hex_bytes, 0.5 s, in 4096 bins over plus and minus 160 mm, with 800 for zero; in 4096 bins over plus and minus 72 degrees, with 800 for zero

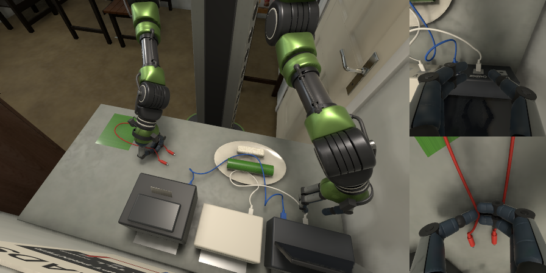R -190 634 358, 0 100 0, 55 0 84, 0, tips 0 -8 130, 12 7 132, -12 7 132. L 295 529 126, -8 99 -9, 95 5 -29, 36, tips 0 27 146, 12 -26 147, -12 -26 147. Base. Camera 635, 0 83 55, 100 0 0

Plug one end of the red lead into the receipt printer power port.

8058027E3800800800FFF80081A7D98007E57E18007EE7E58C83347FE9D76D064E9748008168008007ED8008007ED800800800800
